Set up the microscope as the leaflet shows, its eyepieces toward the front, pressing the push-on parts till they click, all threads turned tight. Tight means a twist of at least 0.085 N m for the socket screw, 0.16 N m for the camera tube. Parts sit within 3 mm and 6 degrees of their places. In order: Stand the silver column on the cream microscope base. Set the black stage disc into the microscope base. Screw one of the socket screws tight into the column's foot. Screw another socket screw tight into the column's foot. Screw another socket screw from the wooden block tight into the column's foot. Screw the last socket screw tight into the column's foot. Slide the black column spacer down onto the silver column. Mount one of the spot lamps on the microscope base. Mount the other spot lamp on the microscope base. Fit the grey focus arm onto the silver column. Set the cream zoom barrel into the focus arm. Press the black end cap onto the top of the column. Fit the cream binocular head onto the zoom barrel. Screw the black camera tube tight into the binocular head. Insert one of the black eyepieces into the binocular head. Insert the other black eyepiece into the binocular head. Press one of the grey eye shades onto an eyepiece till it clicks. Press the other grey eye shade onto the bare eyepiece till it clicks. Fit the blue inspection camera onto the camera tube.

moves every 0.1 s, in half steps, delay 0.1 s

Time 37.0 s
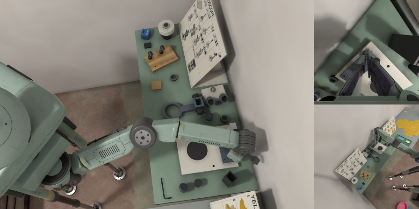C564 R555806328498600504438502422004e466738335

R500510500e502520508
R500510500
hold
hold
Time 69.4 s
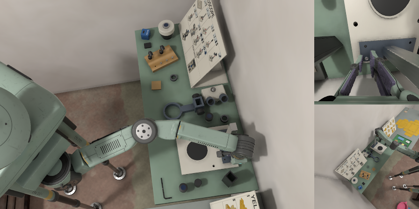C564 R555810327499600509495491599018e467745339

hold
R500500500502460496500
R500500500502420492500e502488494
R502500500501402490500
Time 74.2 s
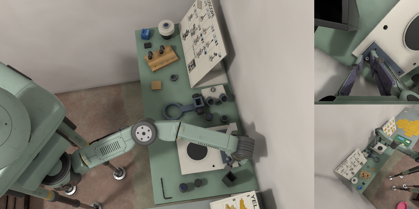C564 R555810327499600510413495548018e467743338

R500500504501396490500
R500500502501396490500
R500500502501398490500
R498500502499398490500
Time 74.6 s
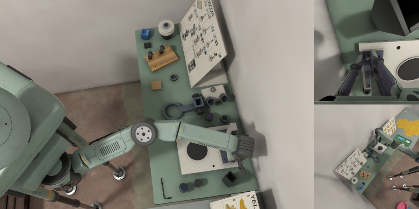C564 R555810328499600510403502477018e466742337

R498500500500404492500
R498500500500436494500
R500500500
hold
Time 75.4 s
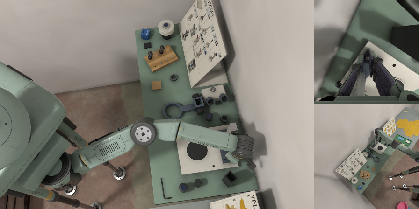C564 R554810327499600509424505436007e466741337

hold
hold
R500500502502508500500
R500500502500542504497
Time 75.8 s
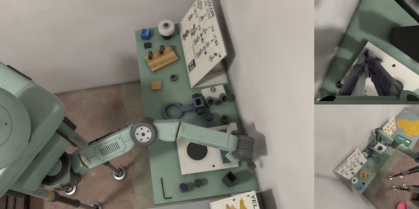C564 R554810327499600509423505437006e466741337

R502500502500578508500
R502500502501598510500e502504498
R502500502501602510500
R502500502499604510500
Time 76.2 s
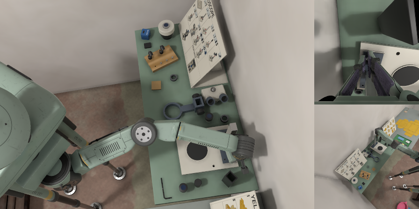C564 R555810327499600509400499503005e467742337

R502500500499604510500
R502500500500604508500
R500500500500604508500
R500500500499606510500
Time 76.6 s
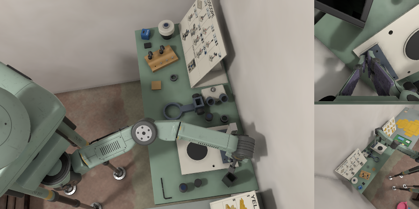C564 R555810327499600509423494563004e466743339

R500500500499602510500
R500502500501604510500
R500502500500596508512
R500502500500564506500
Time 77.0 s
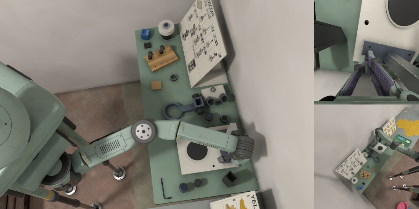C564 R554810327499600509484491598006e466745340

R502502500
hold
R500500498500500500500
R500500500
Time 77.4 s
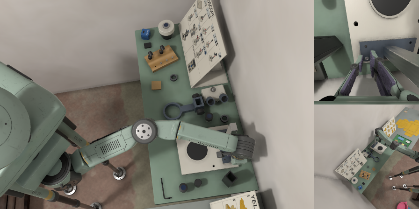C564 R554810327499600509495491599018e467745339

hold
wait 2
R500500500500460496500
R502500502502418492500e500490492
R502500502501396490500
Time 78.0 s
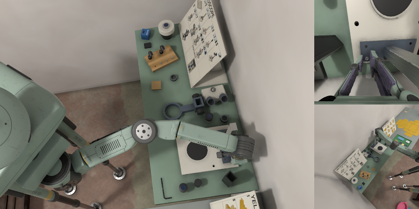C564 R554810327499600509477491597018e467745339

R502500502501394490500
R500500502499394490500
R500500502499396490500
R500500502501396490500
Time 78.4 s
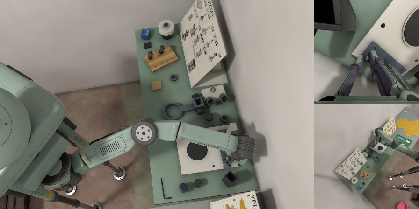C564 R555810327499600509417494555018e466743338

R500500502501396490500
R500500502501396490500
R498500502499394490500
R500500500499396490500
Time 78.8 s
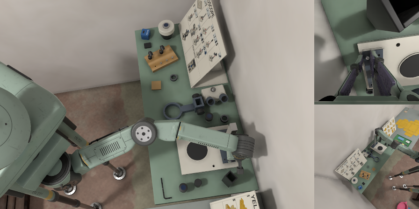C564 R555810328499600510403502475018e466742337

R498500502502402492500
R500500500502438494500
R500500500500476498500
hold
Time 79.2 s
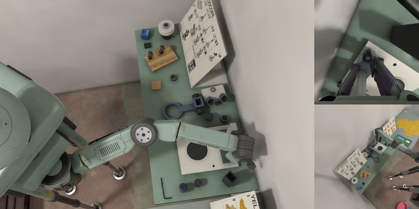C564 R555810328499600510425506434018e466741337

R500500500500500500489
hold
hold
hold
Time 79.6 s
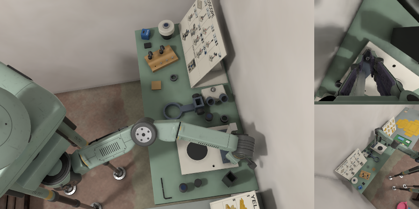C564 R555810328499600509425505434012e466741337

hold
hold
R500500504500506500500
R502500504500542504497e498498498
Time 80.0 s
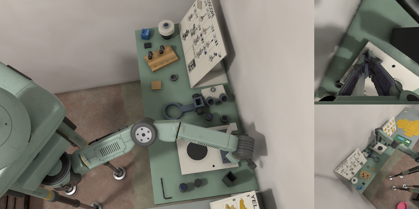C564 R555810327499600509425505434006e466741337

R502500502500580506500
R502500502500600508500
R502500502501604510500
R502500502501608510500
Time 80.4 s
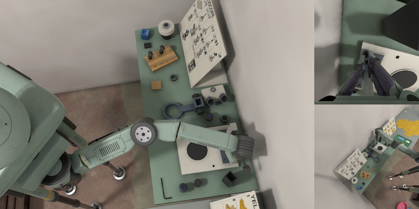C564 R555810327499600509401501483005e466742337

R502500502501606510500
R502500502499608510500
R502500502499606510500
R502500502499608510500
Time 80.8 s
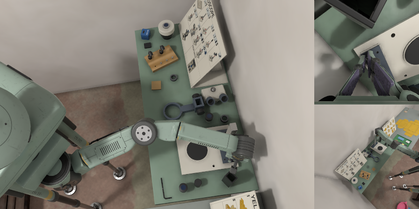C564 R555810327499600509416494554004e467744338

R500500502501606510500
R500502502500608508500
R500502502500600508512
R502502502500564506500
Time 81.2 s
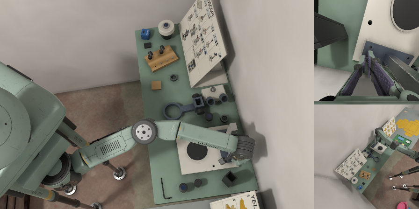C564 R554810327499600509475491597004e466745340

R502502502
hold
hold
hold
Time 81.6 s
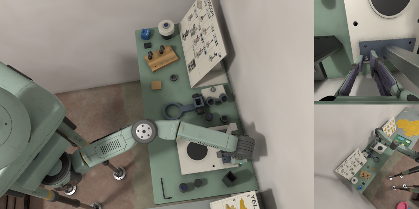C564 R555810327499600510494490599018e467745339

R500500498500460496500
R502500500500420492500e500490494
R502500502501398490500
R502500502501398490500
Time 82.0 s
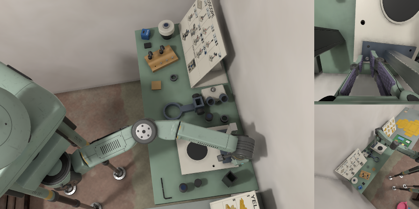C564 R555810327499600510452491587018e467744338

R500500500501396490500
R500500502499396490500
R500500502499398490500
R500500504499396490500
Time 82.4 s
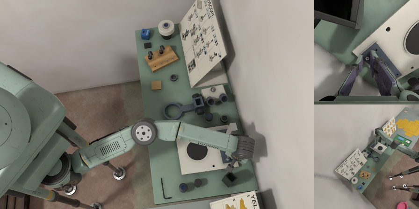C564 R555810327499600509405496532018e466743338

R500500502502398492500
R500500502502398492500
R500500500501398490500
R498500502501404490500
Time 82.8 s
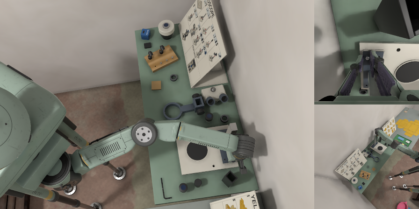C564 R555810328499600510405502468018e467742337

R498502500500438494500
hold
hold
R500502500500500500489
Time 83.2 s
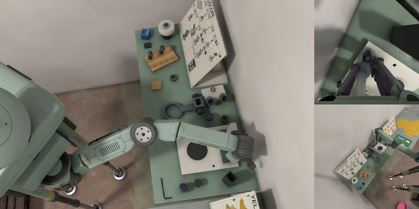C564 R555810328499600509423505436018e466742337

hold
hold
hold
hold
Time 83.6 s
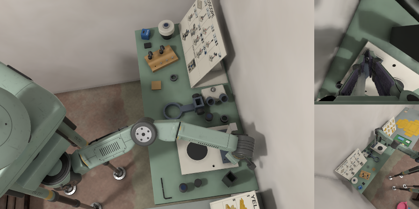C564 R554811327499600509423505436007e466742337

hold
R500500504502508500497e502494498
R502500502500542504500e498498498
R502500502500578508500
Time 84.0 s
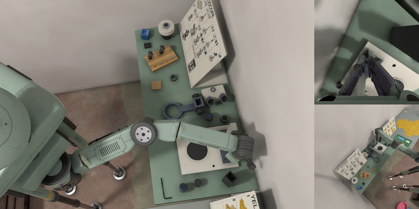C564 R555811327499600509420505440006e466741337

R502500502501598510500
R502500502500602508500
R502500502499604510500
R502500502499604510500
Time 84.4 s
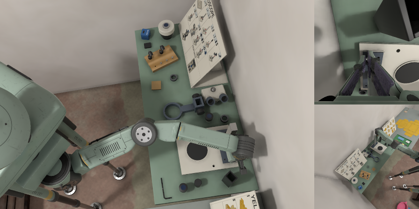C564 R555811327499600509400499503005e467743338

R502500500501606510500
R502500500500604508500
R500500502501604510500
R500500502499604510500
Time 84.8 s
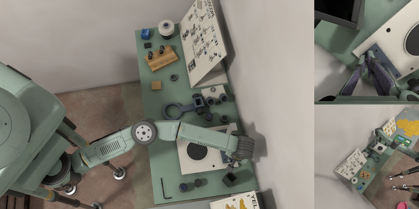C564 R555811327499600509428493569004e467744339

R500500502499604510500
R500500500500598508512
R500500500500566506500
R502502502500526502500
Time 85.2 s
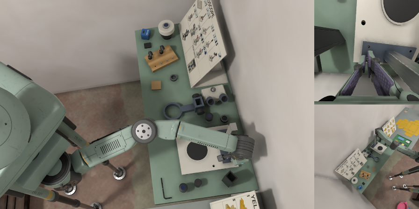C564 R554810327500600509490491599007e466745340

R502502500
hold
hold
R502500500500460498500e501494490
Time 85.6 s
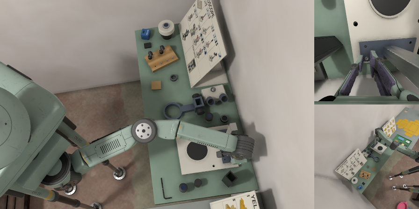C564 R554811327499600509495491599018e466745340

R502500500502420494500
R502500500501400490500
R500500500501400490500
R500500504501398490500
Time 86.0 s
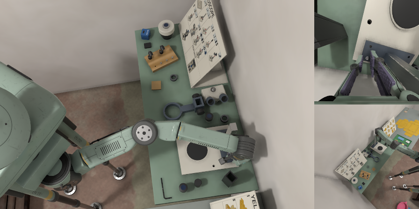C564 R555810327499600510444492583018e467744338

R500500502501398490500
R500500502499398490500
R500500502499400490500
R500500502501400490500
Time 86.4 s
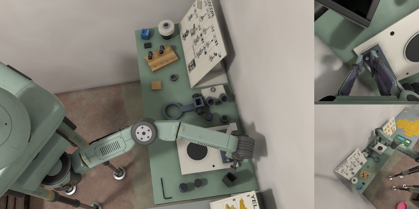C564 R555810328499600509401498516018e466743338

R500500502502398492500
R498502502499398490500
R498502502499404490500e498486498
R498502500502440494500
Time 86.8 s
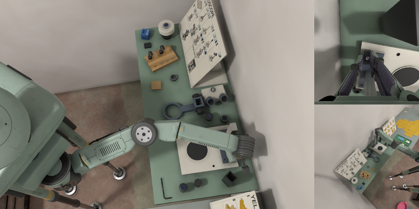C564 R554810328499600509414504449018e466741338

R502502498502474498500
hold
R500502500500500500489
hold
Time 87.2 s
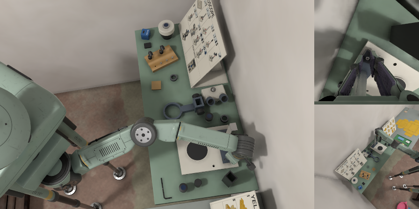C564 R555810328499600510421505439018e466741337

hold
hold
hold
hold
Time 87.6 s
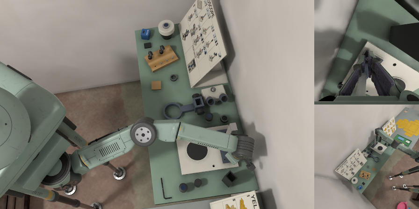C564 R554811327499600510421505439006e466741337

R500500504500506502500
R502500502500540504497
R502500502500578506500
R502500502498598508500
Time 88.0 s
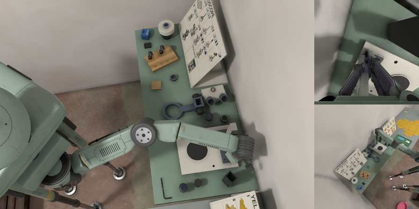C564 R555811327499600509407503462005e466741337

R502500502499602510500
R502500502501602510500
R502500502501602510500
R502500500501604510500
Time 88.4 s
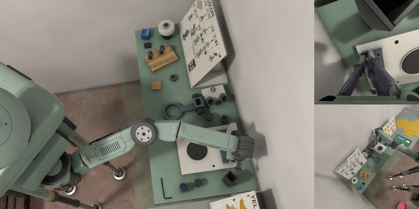C564 R555811327499600509405496532005e467743338

R500502500498602508500
R500502500498604508500
R500502502499602510500
R500502500501602510500
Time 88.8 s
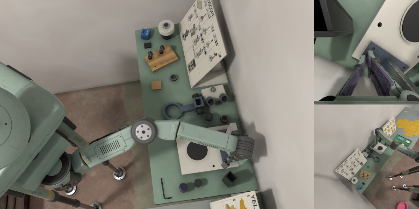C564 R554811327499600509451492587004e466745339

R500502500500596508512
R500502500500564506500
R502502502
hold
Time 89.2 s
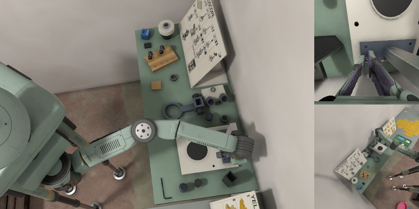C564 R554811327499600510494490599018e466745340

hold
hold
hold
hold
R502500498500462496500
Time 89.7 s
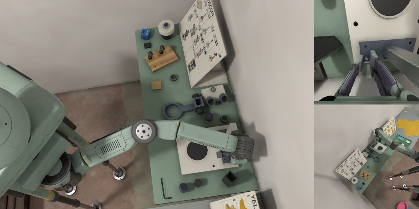C564 R554811327499600510492490599018e467746339

R502500498500424492500e502488494
R502500500502404492500
R500500502502402492500
R500500502501404490500
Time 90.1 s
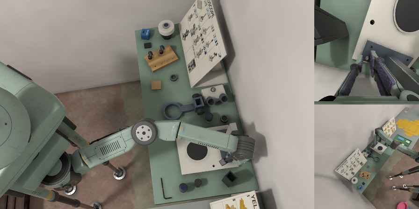C564 R555810327499600510438492578018e467744338

R500500504501404490500
R500500502499400490500
R502500500499404490500
R500500502501404490500
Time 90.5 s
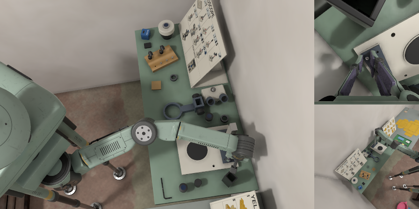C564 R555810328499600509401498512018e466743338

R500500502502402492500
R498502502502404492500
R498502500502410492500
R498502500500442494500
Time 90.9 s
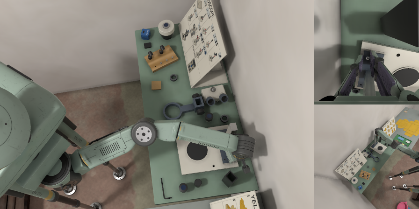C564 R554810328499600510411504455018e466742337

hold
R502502500500496500500
R502502500500500500489
hold
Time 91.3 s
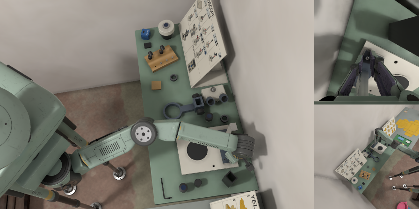C564 R555810328499600509416504446018e466742337

hold
hold
hold
hold
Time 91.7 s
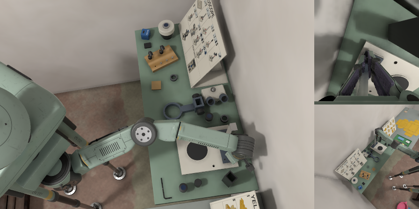C564 R555811327499600509416504446006e466742337

R500500502502506500500
R500502502500538504497
R502502502500574506500
R502502502498592508500
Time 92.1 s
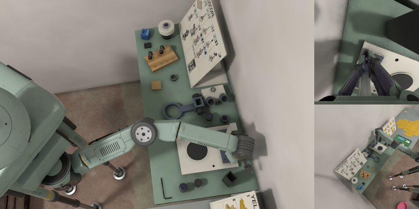C564 R555811327499600509403501477005e466742338

R502502500501600510500
R502502500501598510500e502504496
R500502500500598508500
R500502502498598508500
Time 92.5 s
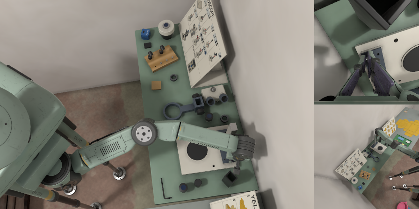C564 R555811327499600510407496536004e467743338

R500502502499598510500
R500502500501598510500
R500502500501600510500
R500502500501600510500
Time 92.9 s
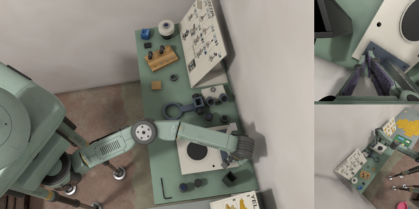C564 R554811327499600509453491588004e466745339

R500502500498590508512
R500502500500558506500
R502502500500524502500
hold
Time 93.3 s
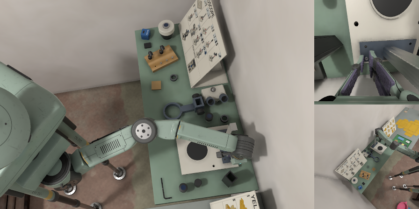C564 R554811327499600510494490599018e466745339

hold
hold
R500500500500460496500
R502500500500418492500
R502500502501396490500
